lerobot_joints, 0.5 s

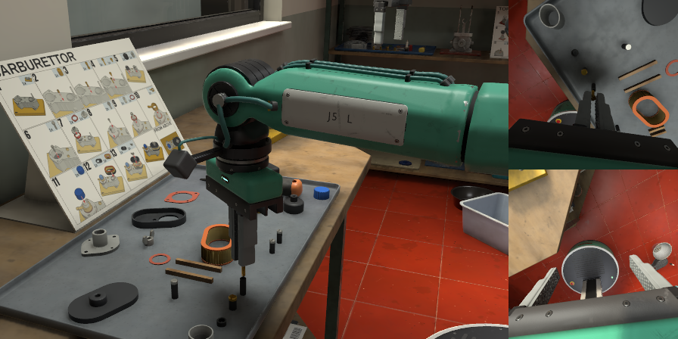R joints 102 37 -85 114 -76 97 -101, 487 -116 259, 0 0 -100, 0 -100 0, 110. L joints 119 114 -118 104 79 -91 61, 313 692 66, -1 -1 -100, 93 -37 0, 8. Torso joints 570. Base. Camera -62 1171 404, 56 -75 -34, -80 -60 1
{"right_j1.pos": 101.6, "right_j2.pos": 36.8, "right_j3.pos": -84.9, "right_j4.pos": 114.5, "right_j5.pos": -76.5, "right_j6.pos": 97.0, "right_j7.pos": -101.1, "right_grip.pos": 100, "left_j1.pos": 118.6, "left_j2.pos": 113.7, "left_j3.pos": -117.9, "left_j4.pos": 103.6, "left_j5.pos": 79.1, "left_j6.pos": -91.4, "left_j7.pos": 60.9, "left_grip.pos": 7, "t1.pos": 569.9, "forward.pos": 0.0, "left.pos": 0.0, "turn_left.pos": 0.0}

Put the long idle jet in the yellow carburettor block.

{"right_j1.pos": 101.6, "right_j2.pos": 36.8, "right_j3.pos": -84.9, "right_j4.pos": 114.4, "right_j5.pos": -76.4, "right_j6.pos": 97.1, "right_j7.pos": -101.1, "right_grip.pos": 100, "left_j1.pos": 119.6, "left_j2.pos": 108.6, "left_j3.pos": -115.1, "left_j4.pos": 109.1, "left_j5.pos": 82.7, "left_j6.pos": -96.0, "left_j7.pos": 74.3, "left_grip.pos": 0, "t1.pos": 569.5, "forward.pos": -0.1, "left.pos": 0.0, "turn_left.pos": 0.0}
